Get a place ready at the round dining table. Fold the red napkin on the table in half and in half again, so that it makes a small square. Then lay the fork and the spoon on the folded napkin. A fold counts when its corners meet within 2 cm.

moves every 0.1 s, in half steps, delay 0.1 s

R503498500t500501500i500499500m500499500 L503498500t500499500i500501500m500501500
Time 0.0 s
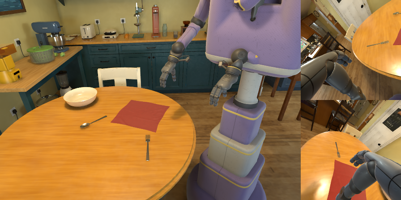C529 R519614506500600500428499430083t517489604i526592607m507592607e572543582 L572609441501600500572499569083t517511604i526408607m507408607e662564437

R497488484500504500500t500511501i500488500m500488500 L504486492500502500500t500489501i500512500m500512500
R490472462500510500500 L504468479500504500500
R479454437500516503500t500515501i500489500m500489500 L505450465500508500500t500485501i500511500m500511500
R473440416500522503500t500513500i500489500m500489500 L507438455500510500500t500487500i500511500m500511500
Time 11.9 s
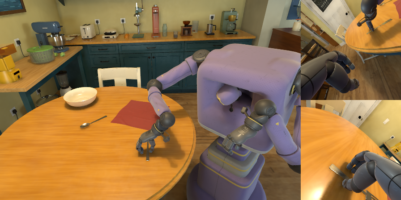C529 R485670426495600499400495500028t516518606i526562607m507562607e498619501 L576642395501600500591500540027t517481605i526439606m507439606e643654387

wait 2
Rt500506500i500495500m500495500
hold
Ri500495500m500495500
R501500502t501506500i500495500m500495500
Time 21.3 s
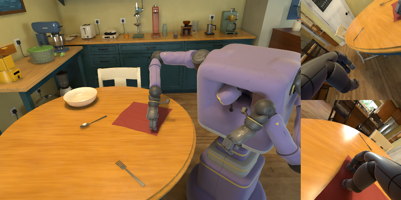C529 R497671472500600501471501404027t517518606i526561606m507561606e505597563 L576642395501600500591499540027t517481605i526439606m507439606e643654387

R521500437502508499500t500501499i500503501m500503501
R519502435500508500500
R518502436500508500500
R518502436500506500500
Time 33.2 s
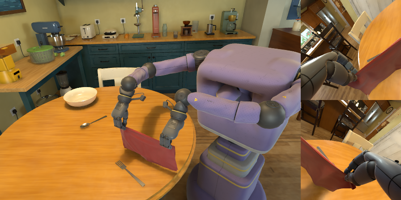C529 R459633427501600501445501416000t516532606i526542607m507542607e491599518 L509634395501600501554499584000t517468606i526458607m507458607e592591382

hold
hold
hold
hold
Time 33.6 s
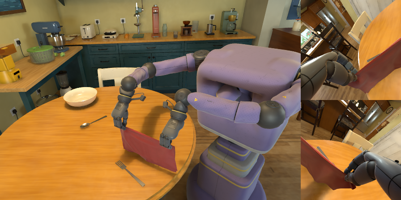C529 R459633427501600501445501416000t516532606i526542607m507542607e491599518 L509634395501600501554499584000t517468606i526458607m507458607e592591382

hold
hold
hold
hold
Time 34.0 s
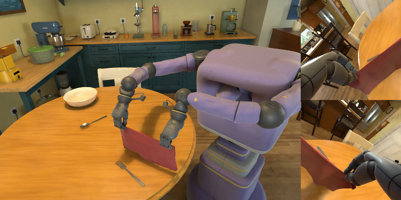C529 R459633427501600501445501416000t516532606i526542607m507542607e491599518 L509634395501600501554499584000t517468606i526458607m507458607e592591382

hold
hold
hold
R501508514 L504508515
R504520530 L506520529
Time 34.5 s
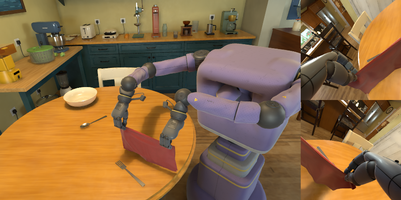C529 R459633427501600501445501416000t516532606i526542607m507542607e491600519 L509634395501600501554499584000t517468606i526458607m507458607e591591383

R514534540 L514536540
R524544542 L524544539
R530548543 L533548540
R531546544 L534546542
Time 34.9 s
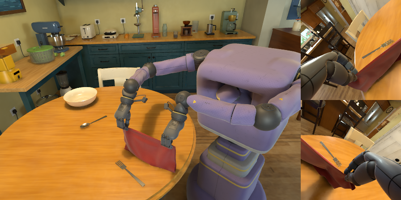C529 R462642436501600501445501416000t516532606i526542607m507542607e492603529 L512643403501600501554499584000t517468606i526458607m507458607e591597384

R532544546 L534544545e499524506
R534544547 L534544547e499524508
R534544547 L532544546e499528511
R534542547 L532542546e501534514
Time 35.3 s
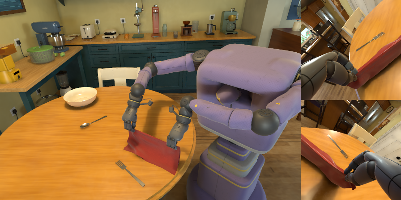C529 R468652445500600500446501416000t516532606i526542607m507542607e495605540 L519653413501600501554499584000t517468606i526458607m507458607e591603386

R534542547 L535544546e504548517
R531542547 L534544547e506554521
R531544547 L532544546501500502500e506550521
R532542546 L534540545e509552524
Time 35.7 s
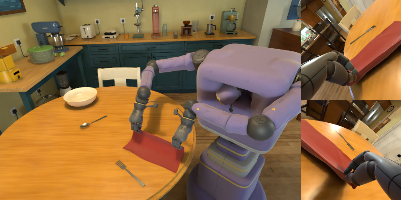C529 R475662455501600501446501416000t516532606i526542607m507542607e499604550 L525663423501600501554499584000t517468606i526458607m507458607e592613390

R532534546 L534534545e507546525
R529524541 L529524538
R517512524 L518512522
hold
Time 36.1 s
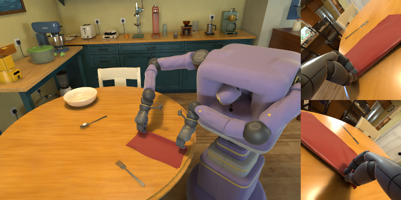C529 R481669465501600501446501416000t516532606i526542607m507542607e502603556 L531670432500600501554499584000t517468606i526458607m507458607e593620394

R503498500 L503498500
L503498500
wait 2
Rt505537479i500477484 Lt505463479i500523484m500513492
Rt503527487i500486490m500494496 Lt503473486i500513490m500506495
Rt501504497i500505498m500509500 Lt501495496i500495498m500491500
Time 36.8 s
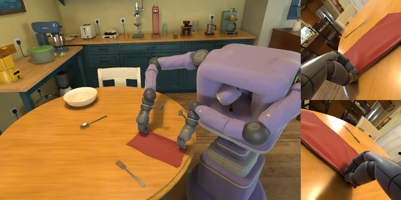C529 R481669465501600501446501416000t516532606i526542607m507542607e502603556 L531670432500600501554499584000t517468606i526458606m507458606e593620394

Rt500487500i500518500m500521502 Lt500512499i500481500m500482500
Rt500484500i500520500m500518500 Lt499517500i500481500
Rt500484500i500516500m500514500 Lt499517501i500484500m500484500
Rt500493499i500506499m500505499 Lt500508500i500493500m500494500
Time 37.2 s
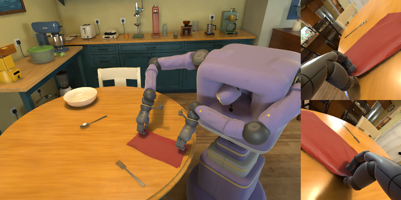C529 R481669465501600501446501416026t517520606i526561607m507561607e502603556 L531670432500600501554499584025t517480605i526440606m507440606e593620394

Rt500498500i500501500 Lt500502500i500498500
hold
Rt500501500
R503496500t500501500 L503496500
R507492505 L507492505
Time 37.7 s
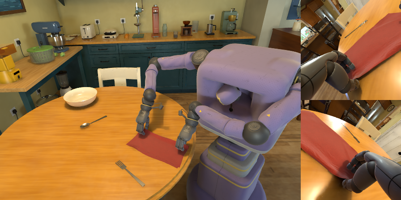C529 R481669465501600501446501416028t517518605i526562606m507562606e502603556 L531670432500600501554499584029t517482605i526438606m507438606e593620394

R509488511 L509488511
R509484511 L509484511
R508478509 L509478508
R508462506 L508464506
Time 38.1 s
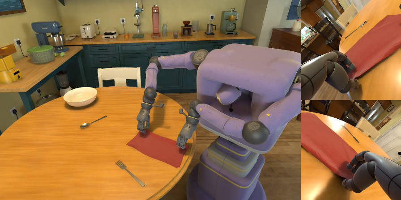C529 R482667467501600501446501416028t517518606i526562606m507562606e503601558 L532667434500600501554499584029t517482605i526438606m507438606e593620394

R507450505 L505452506
R504448505 L505448506
R505454503 L505454503
R504472502 L504472502
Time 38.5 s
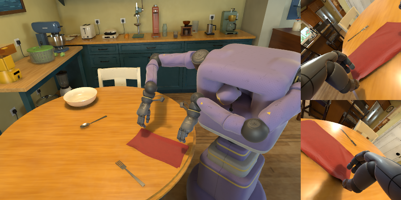C529 R483657468501600501446501416028t517518606i526562606m507562606e504597561 L533658435500600501554499584029t517482605i526438606m507438606e591616394

R503488500
hold
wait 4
L503498497
Le497492497
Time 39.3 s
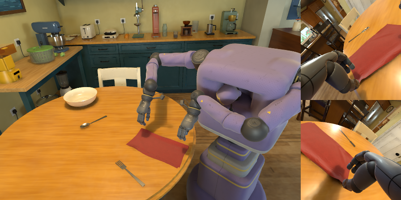C529 R483656468501600501446501416028t517518606i526562606m507562606e504596561 L533657435500600501554499584029t517482605i526438606m507438606e591616394

L503498500
hold
R503496497500496500500 L501498502500504500500
R503494485500480500500 L494496502500520500500
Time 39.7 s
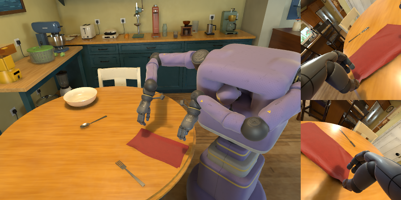C529 R483656468501600501446501416028t517518606i526562606m507562606e504597561 L533657436500600501555499584029t517482605i526438606m507438606e591615394

R505492468500462500500 L484496505500538500500
R506492454498446501500 L476494509499554498500
R507492448498436501500e475514453 L470494511497564500500
R508492447498432501500 L469494513498568501500
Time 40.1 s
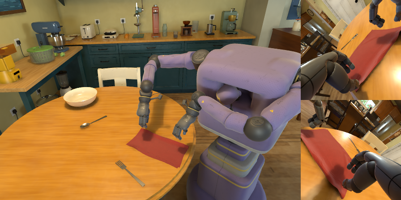C529 R484655459501600501480501402028t517518606i526562606m507562606e500599554 L528656437501600500581499558029t517482605i526438606m507438606e592611389

R507490445498430501500 L469492513500570500500e508476472
R508492447500430500500 L469492510500570500500e507476477
R508494447500430500500 L470492511500568500500e506480482
R507494445498430501500 L470494511500568500500e502484490
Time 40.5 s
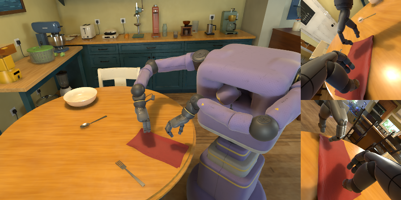C529 R485654448500600501531501405028t517519606i526562606m507562606e495604539 L520655440501600499599499510029t517482605i526438606m507438606e593606384

R507494445498432501500 L469494513502568499500
R507494448500434500500 L469494510500566500500
R508494452500436500500 L470492511501564502500
R507492461498446501500 L478492511501554502500
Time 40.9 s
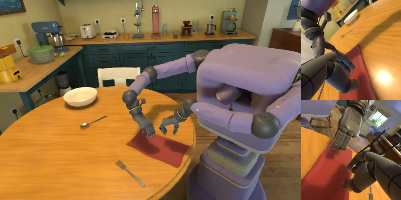C529 R486653436500600501573500431028t517519606i526562606m507562606e493607518 L513654442501600500593499462029t517482605i526438606m507438606e592604386

R507494471498462501500 L485494507500540500500
R505494483500480500500 L494496505500522500500
hold
hold
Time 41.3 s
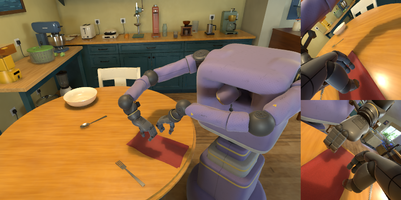C529 R486653432501600500584500446028t517519606i526562606m507562606e493607508 L511654443501600500584499446029t517482605i526438606m507438606e590604388

hold
hold
R504502499 L501502502
R513522494500500503500 L492520506498500501500
R525542487 L480542514
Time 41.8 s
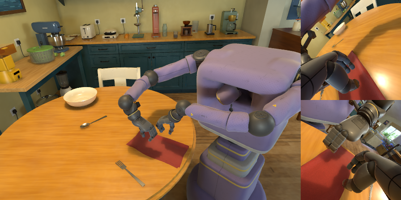C529 R487655431500600500584501446028t517519606i526562606m507562606e493608508 L510656443500600500584499446029t517482605i526438606m507438606e590605390

R530554483 L476552517
R529556484 L479554515
R521552491 L488550510
R510544497 L497544505
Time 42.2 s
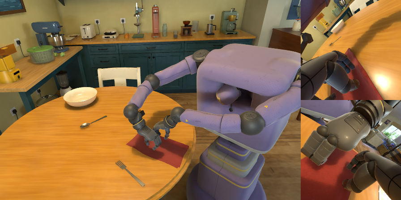C529 R492667429499600500584501446028t517519606i526562606m507562606e496614506 L505668446501600499584499446029t517482605i526438606m507438606e587611399

R504528499 L501528502
R503514500 L503514500
R501508502 L504510499t500499500
Li500499501m500499501
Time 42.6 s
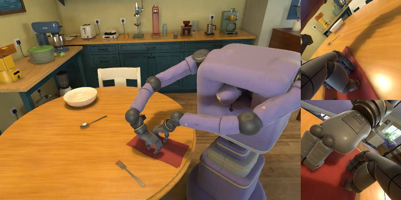C529 R492671428499600500584501446028t517518606i526561606m507561606e497616505 L504671447500600499584500446028t516482605i526439606m507439606e587613401

hold
Rm500501501
Li500498501m500498501
Ri500501501 Lt501498500
Rt500505500i500496501m500496501 Lt501494500i500503501m500503501
Ri500496500m500496500 L506508498i500504500m500504500
R501506502t500505500i500495500m500495500 L506506498t500495500i500504500m500504500
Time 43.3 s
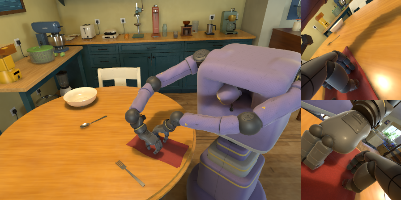C529 R492670428500600499584500446023t517521606i526559607m507559607e497616505 L504671447499600500584500446023t516480606i526441606m507441606e587614401

R500506503501500502500t500505500i500495500m500495500 Lt500495500i500505500m500505500
Ri500495500m500495500 Lm500504500
R503504503t499505500i500495500m500495500 Lt501496500i500504500m500504500
Rt499505500i500495500m500495500 Lt501495500i500504500m500504500
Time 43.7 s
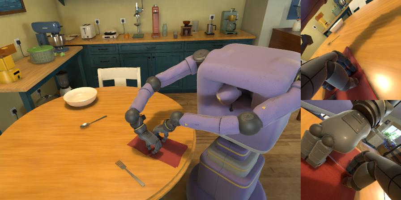C529 R492670428499600500584501446014t517524606i526553606m507553606e497616505 L504671447500600500584500446015t516477606i526446606m507446606e587613401

Rt499505499i500496500m500496500 Lt501495500i500504500m500504500
R503506503t500506499i500496500m500496500 L504506499500500500500t501494500i500504501m500504501
Ri500496500m500496500 Lt501494500i500504501m500504501
Rt500504500i500496500m500496500 L504504499t501493499i500504500m500504500
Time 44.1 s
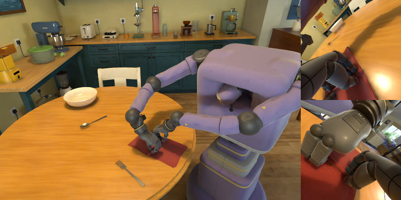C529 R492671428499600499584501446004t517529605i526548606m507548606e497616505 L504671447500600499584500446006t516473606i526451607m507451607e587613401

Rt500504500i500496500m500496500 Lt500493500i500505500m500505500
R501506502t500504500i500496500m500496500 L506506498t501493500i500506500m500506500
Rt500506500i500496500m500496500 Lt501498499i500501500
Rt500501499i500495500m500495500 Li500498500m500506500
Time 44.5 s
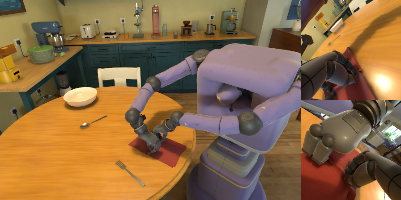C529 R492670428499600500584501446000t517530606i526545607m507545607e497616505 L504671447500600500584500446000t516470607i526455607m507455607e587613400

Rt500503499i500499500m500499500 Lt502482494i500509495m500505497
Rt501517494i500491495m500495497 Lt504469487i500517490m500510495
Rt503530486i500483489m500491494 Lt506460479i500523484m500513493
Rt504538479i500478484m500487493
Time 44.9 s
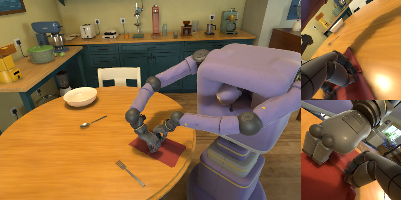C529 R492671428499600500584501446000t518531606i526543606m507543606e497616505 L504671447500600500584500446000t515467606i526456607m507456607e588613400

hold
hold
Lm500514492
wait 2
R498476504 L503478500504500505500
R495446504 L501448502507500512500
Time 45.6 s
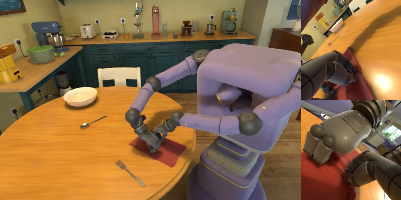C529 R492669429499600500584501446000t517532606i526543606m507543606e496616506 L504670446499600500584501446000t516467606i526456607m507456607e588613399

R494420502 L498422501511500517500t506463478
R495414504 L500414503511500517500
R488412505 L494412505510500515500
R484414505 L488414507510500515500e497472484
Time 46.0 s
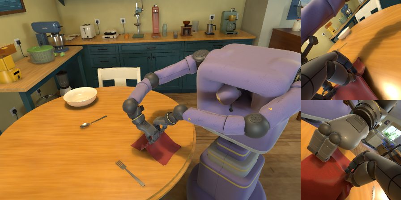C529 R490652429499600500584501446000t517532606i526543606m507543606e494609507 L502653447486599508583516446000t516467606i526456607m507456607e590609392

R475418507e491460492 L479420509511500514500e492466494
R468424511e493458488 L472426510513500515500e487462503
R468434511 L472438513511500517500e489470509
R474450509 L478452511510500515500
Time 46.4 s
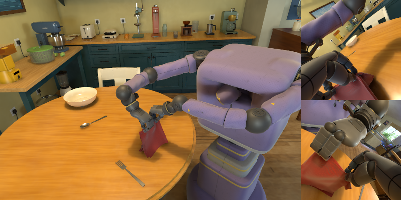C529 R483637431499600500584501446000t517532606i526543606m507543606e492601507 L496637449475596516580529448000t516467606i526456607m507456607e588601391

R485472504 L488472505505500509500
R496488501
hold
hold
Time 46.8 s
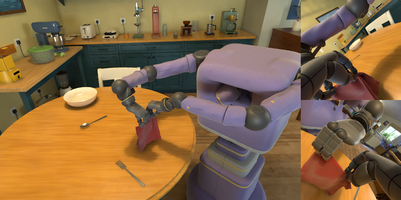C529 R481633432499600500584501446000t517532606i526543606m507543606e492599506 L493634449471594517579533449000t516467606i526456607m507456607e587601392

hold
L504498502
hold
hold
